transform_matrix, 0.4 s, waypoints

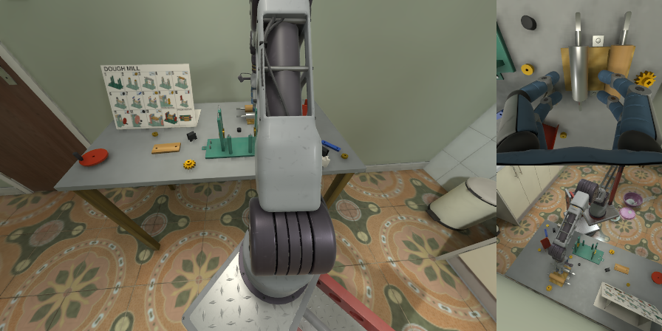R 744 -511 87, 0 0 -100, 68 -73 0, 58, tips 18 -37 147, 18 37 146, -18 37 147, -18 -37 147. Base. Head -51 47. Camera 292 127 480, 43 -53 -73, -78 -62 0
matrix: 0.729 0.684 -0.001 0.744 0.684 -0.729 0.003 -0.511 0.001 -0.003 -1.000 0.087; gripper: 0.058; thumb: 0.018 -0.037 0.147; index: 0.018 0.037 0.146; middle: -0.018 0.037 0.147; ring: -0.018 -0.037 0.147
base: 0.000 0.000 0.000
head: -0.898 0.817

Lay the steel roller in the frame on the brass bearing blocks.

matrix: 0.737 0.675 0.000 0.743 0.675 -0.737 -0.001 -0.513 0.000 0.000 -1.000 0.065; middle: -0.018 0.038 0.147; ring: -0.018 -0.038 0.147
head: -0.895 0.817
